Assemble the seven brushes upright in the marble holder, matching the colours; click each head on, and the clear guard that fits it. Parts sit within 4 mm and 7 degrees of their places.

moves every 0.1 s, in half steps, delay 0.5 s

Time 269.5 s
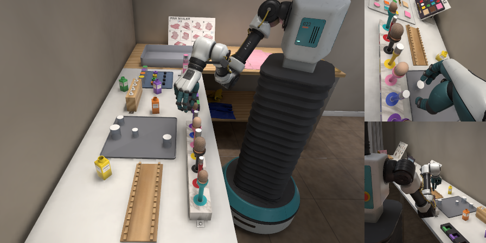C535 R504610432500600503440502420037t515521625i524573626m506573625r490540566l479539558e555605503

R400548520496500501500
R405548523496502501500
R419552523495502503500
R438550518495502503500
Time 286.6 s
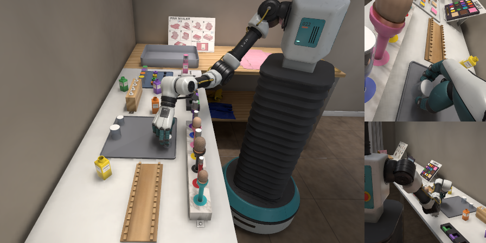C535 R489646424500600500475500403033t515522625i524569626m506569626r490540566l478539560e553603502

R502476500i499492498r500500497l501500497
R504458499m500493498
R509444497500502502500r500500497l500500498
R517430493502508502500
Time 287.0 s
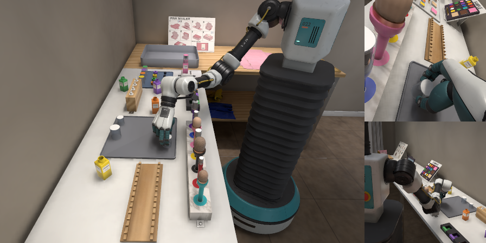C535 R489646424500600500475500403031t516524624i524570625m506569625r490540564l479539558e553603502

R529414486504512501500r500501497l500500498
R535404481504516501500
R542400480502518502500
R546402481502520502500t500514497r500501498l500501499
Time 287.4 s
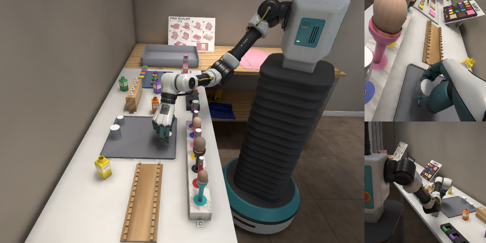C535 R490639424499600500474500403030t516524624i524569625m506569625r490540560l479539555e552602502

R547404483500522502500
R553408486500522502500
R563414488498524500500r499501499l500501499
R569434487496522499500
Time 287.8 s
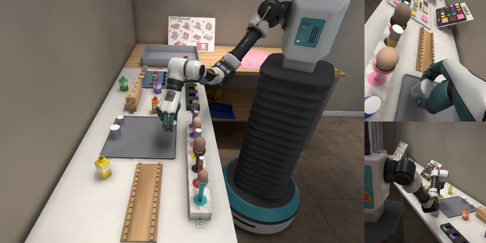C535 R496621421498600502464501407030t516524624i524569625m506569625r490541558l479540553e554602497

R571464489496520497500
R558494493496514497500
R535516497498508498500
R516520501
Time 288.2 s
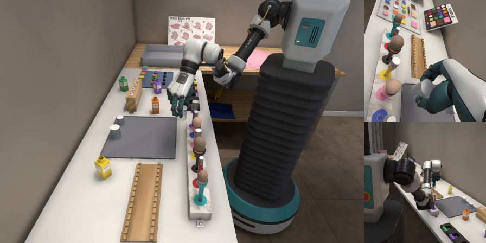C535 R507603418497600501449500414030t515524624i524569625m506569625r490542556l478541552e560602487

R506510501
hold
hold
hold
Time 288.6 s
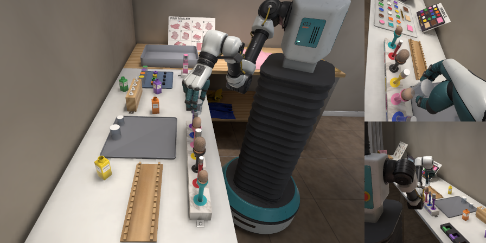C535 R518600416499600499440498420030t515524624i524569625m506569625r490542556l478541551e571605481

hold
R500512498
R501528496
R500536498
R502534500
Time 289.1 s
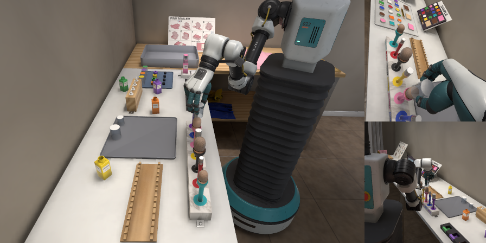C535 R518602416499600499440499420030t515524624i524569625m506569625r490542556l478541551e572605481

R504528501
R504522501
R504518501
R502516500
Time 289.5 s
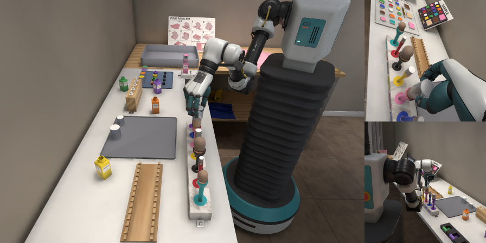C535 R518607416499600499440499420030t515524624i524569625m506569625r490542556l478541551e573607483

R502508500
hold
hold
Rt501510498i499495499m500495499r500501500
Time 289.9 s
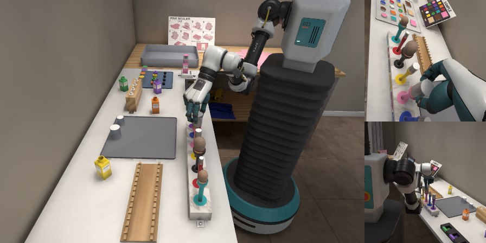C535 R518613416499600499440499420030t515524624i524569625m506569625r490542556l478541551e575609486

Rt500503500i500498500m500498500r500501500
Rt500499500i500501500m500501500r500499500
Rt500497500i500503500m500503500r500499500
hold
Rt500499500
R504494501m500501500r500499502l500499502
R502482500502500500500r500499506l501498505
R502468500502500498500i500501500m500501500r500499505l500499504
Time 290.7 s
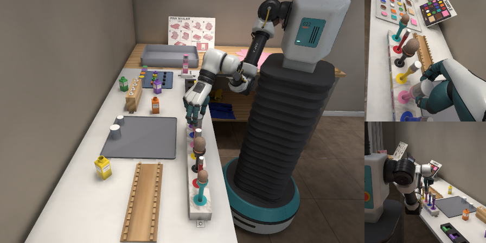C535 R518614416499600499440499420033t515522624i524570625m506570625r490542556l478541551e575609486

R502460498
R502462500r500500502l500500502
R504476501r500500502
Rr500500502
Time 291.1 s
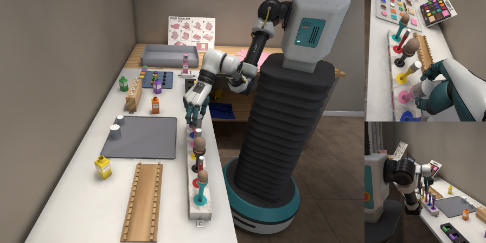C535 R518614416499600499440499420037t515521624i524572625m506573625r490541557l478541552e575609486

Rr500500502l501500502
R502496500r500500502
Rr500500502
Rt500511500i500489500m500489500l500500501
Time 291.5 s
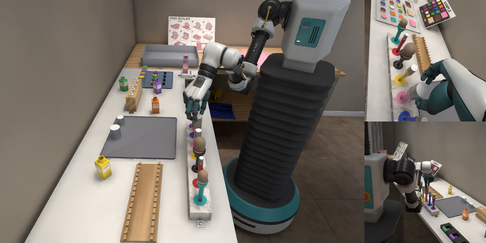C535 R518607415500600500440500420038t515521624i524573625m506573625r490541562l478540556e573607483

Rt500504500i500498500m500498500
Rt500503500i500497500m500497500r500500501
Rt500504500i500495500m500499500
Rt500504500i500495500m500499500
Rt500505500i500495500
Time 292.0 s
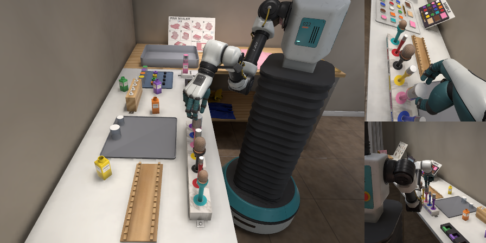C535 R518607416500600500440500420037t515521624i524573625m506573625r490540565l479540559e573606483

Rt500506498i499497499m500495499r500500499
Rt501513496i499494498m500492497r500500497l501500498
Rt502518494i498491497m500489496
Rr500500497l501500497
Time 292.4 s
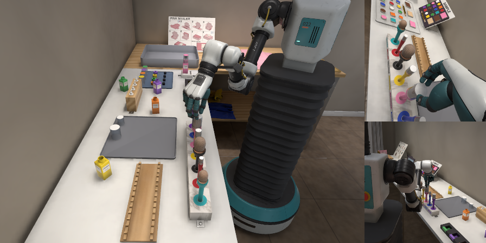C535 R518607416500600500440500420023t515528625i524565626m506568626r490540566l478539559e573606483

Rr500500497
Rr500500497l501500498
R504502503r500500497l500500498
R502508502
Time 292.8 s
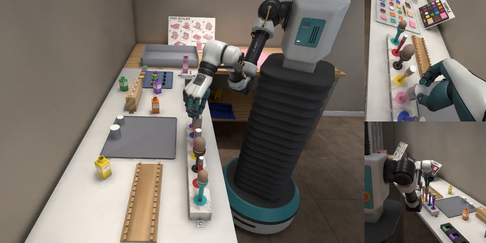C535 R518607415500600500440500420019t514530624i524563625m506566625r490540564l479540558e573606483

R504516503r500501497l500500498
R504524503
R504530503r500501498l500501498
R504538503
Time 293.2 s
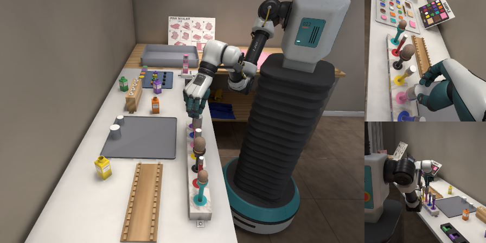C535 R518607416500600500440500420019t514530624i523562625m507566625r490540561l479540555e573606483

R504542503r500501498
R504546503l500501499
R504548503
Rr499501499l500501499
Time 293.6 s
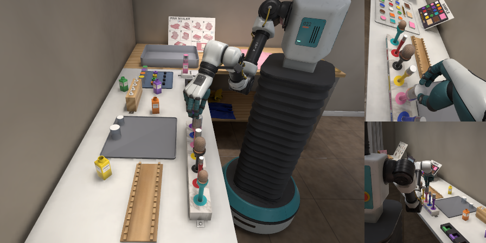C535 R518607416499600498440498420019t514530624i523562625m507566625r490541558l479540553e573607484

R502542500
R502530500
R502518500
R502508500
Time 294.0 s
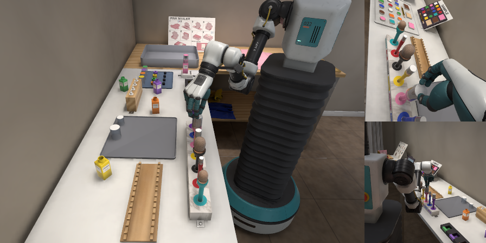C535 R518608416498600497440497420019t513530624i523562625m507566625r490542556l478541551e573607484

R504500501
R504494501
R504490501
hold
hold
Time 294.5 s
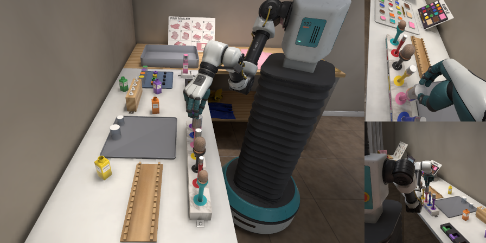C535 R518607416499600499440499420019t513530624i523562625m507566625r490543555l478542551e573607483

R504494503
hold
hold
R504498501i499492498
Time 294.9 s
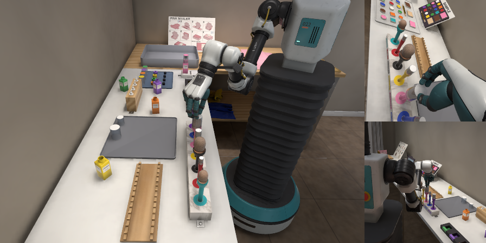C535 R518607416500600500440500420019t514530624i523562625m507566625r490543555l478542551e573606483

R504500501t502511497i500498499m499495498r500499502l500499501
Rt501497499i500508500m500505499r500499504l501499503
R502494502t501487500i500514500m500511500r500498508l501497506
R497476506500498502500t500484501i500515501m500512501r500499505l501498507
R489462517501494504500i500508501m500507501
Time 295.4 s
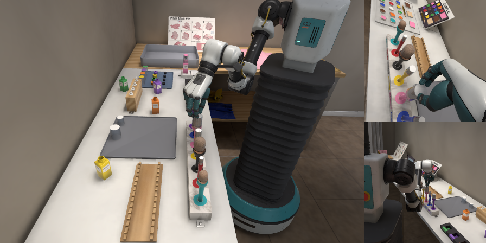C535 R518607416500600500440500420019t514530624i523562625m507566625r490543555l478542551e573606483

R471466542505484509500t500496500i500503500r500500502
R453480565506474513500
R440492584508468515500r500500502
R439498587509466518500r500500502
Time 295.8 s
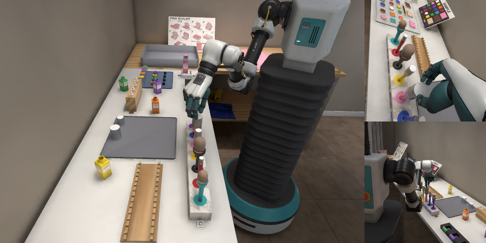C535 R517606416500600500441500420040t515520624i524575625m507576625r490540562l478539557e572606483

R444500586511466518500
R446500583511468518500
R451498575512470516500
R459498566512472516500
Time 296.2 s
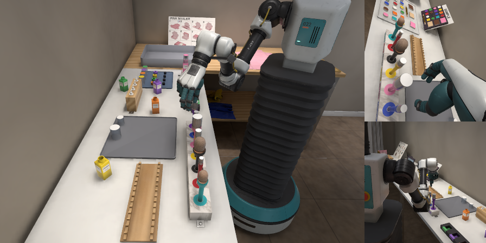C535 R508601428491600503454499411047t515516624i524578625m506578626r490540564l478539559e558605497

R470498550508480511500
R480496533507486507500
R491496517
hold
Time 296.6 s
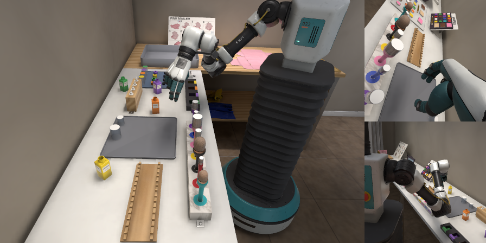C535 R495602445477597508476502403047t515516624i524578625m506578626r490540566l479539559e542596525

hold
hold
hold
hold
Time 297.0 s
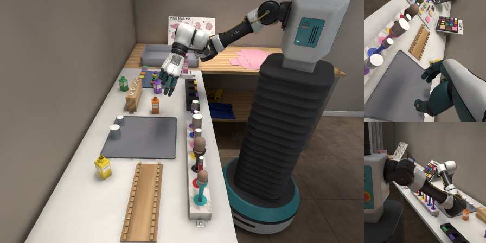C535 R490602453470595510487506401047t515516624i524578625m506578626r490540566l479539559e536586539

B501500501
B507498510
B518494526
B528491541
B535489549
B534490547
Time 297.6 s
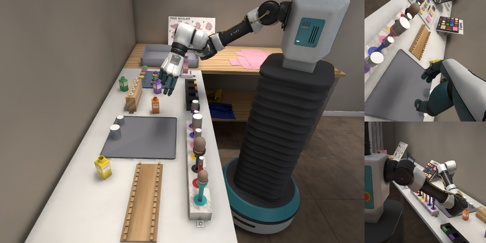C535 R490602453470595510487506401047t515516624i524578625m506578626r490540566l479539559e535585539

B527492537
R510490504 B514496520
hold
hold
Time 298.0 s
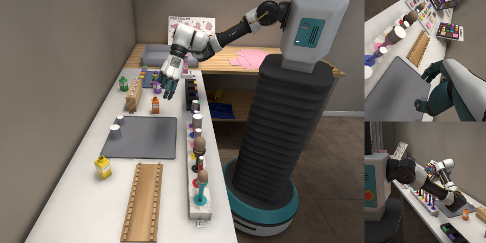C535 R489602434470595507496505400047t515516624i524578625m506578626r490540566l479539559e524586518

hold
hold
hold
hold
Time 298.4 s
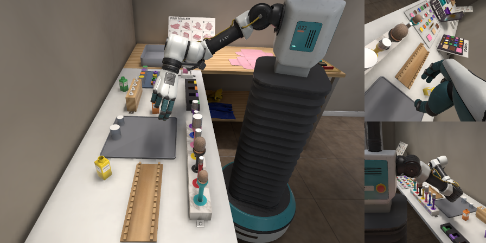C535 R488603410469595505505506400047t515516624i524578625m506578626r490540566l479539559e517585505

hold
hold
hold
hold
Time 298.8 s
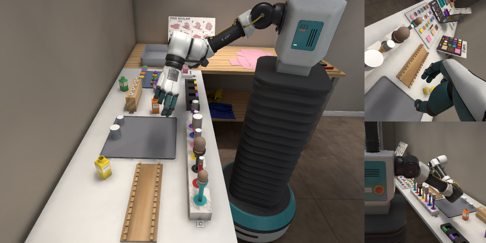C535 R489602413469595504505506400047t515516624i524578625m506578626r490540566l479539559e518586505

R500498500t500501500i500499500m500498499
R487504506500502498500t500503500
R469512513503506494500t501509499i500496500m500495499r500500498l500500499
R448522524504510490500t500503500i500498500m500499500r501500500l501500500
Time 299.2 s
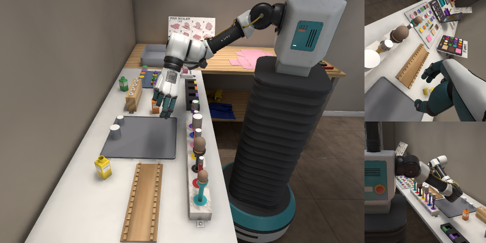C535 R488602412469595504505506400047t515516624i524578625m506578626r490540566l479539559e518586505

R428530535502512488500t500508499i500495499m500496499r500500499l501500499
R418536546502514486500t500496501i501500500m500501501r500500501l500500501
R413538553500516486500i500501501l500500501
R414538557498516486500i500502501
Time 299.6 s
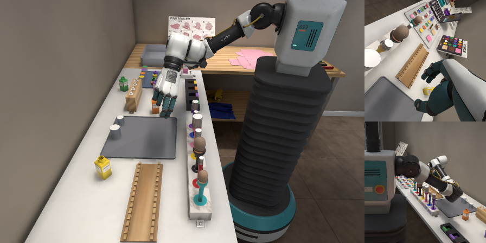C535 R486603413470595505504506400044t515518624i524577625m506576625r490540566l479539559e516583506

R415536563498516488500t500498500m500501500
R420536568498518489500
R424536571496518489500
R429538576494518489500
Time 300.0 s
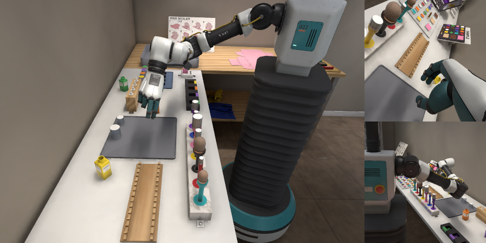C535 R474609419478597509497508400035t515524624i524573625m506573625r490540565l479539559e513576511

R432538580491520491500
R436538585491520492500
R442540584493520495500
R455540576492518497500
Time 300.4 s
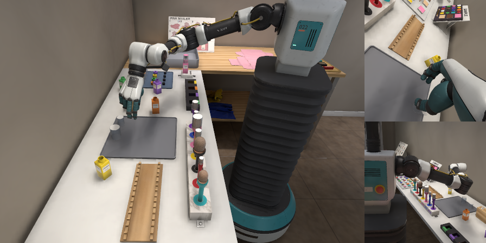C535 R454619433490599509484508402042t515518624i524575626m506575625r490540566l479539560e510566517

R468542562494514499500
R483538540496508499500
R497534518498504500500
R503518507
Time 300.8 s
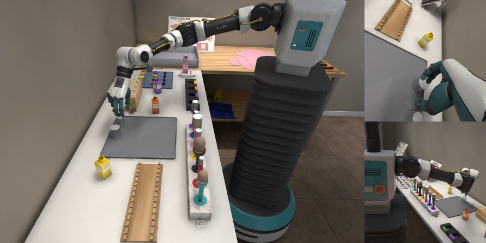C535 R440627450498600504471503404042t515518624i524575626m506575625r490540566l479539560e509564518

hold
hold
hold
hold
